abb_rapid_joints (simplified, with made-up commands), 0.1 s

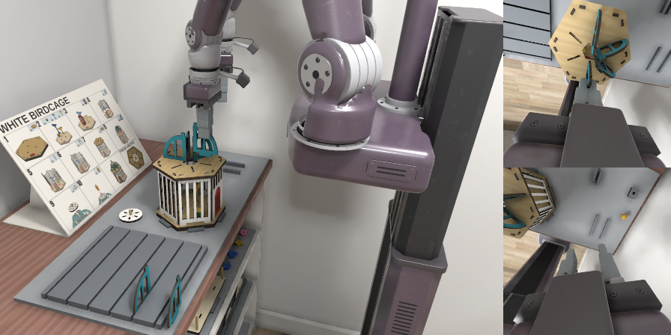R joints 4 8 40 101 0 31 -34, 397 -216 270, 1 0 -100, 50 -87 0, 39. L joints -33 19 33 99 0 29 33, 360 -4 244, -1 1 -100, 0 -100 -1, 4. Torso joints 867. Base. Camera 29 847 625, 22 -86 -46, -96 -27 4
T_ROB_R: MoveAbsJ [4.3,8.3,39.8,100.7,-0.2,30.7,-34.0], v10, fine, tool0;
T_ROB_R: g_MoveTo 39.1;
T_ROB_L: MoveAbsJ [-32.9,18.9,33.5,99.3,-0.4,29.0,33.4], v10, fine, tool0;
T_ROB_L: g_MoveTo 3.6;
Set_torso [866.9];
Set_base [0.0,0.0,0.0];

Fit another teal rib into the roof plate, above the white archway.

T_ROB_R: MoveAbsJ [4.4,8.2,39.8,100.8,-0.1,30.7,-34.1], v10, fine, tool0;
T_ROB_L: MoveAbsJ [-32.9,19.9,34.2,99.0,-0.2,27.3,33.3], v60, fine, tool0;
T_ROB_L: g_MoveTo 0.0;
Set_base [0.1,0.0,0.0];
